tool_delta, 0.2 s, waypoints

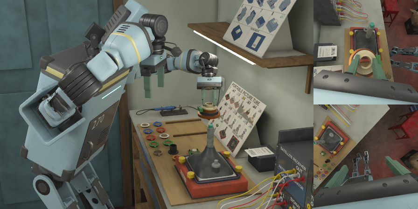R -14 399 1251, 0 100 0, -34 0 -94, 110. L 229 621 1710, -4 82 -57, -100 0 6, 36. Base. Camera 926, -1 34 94, 100 2 0

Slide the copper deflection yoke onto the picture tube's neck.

R500500500 L554500503500500500464
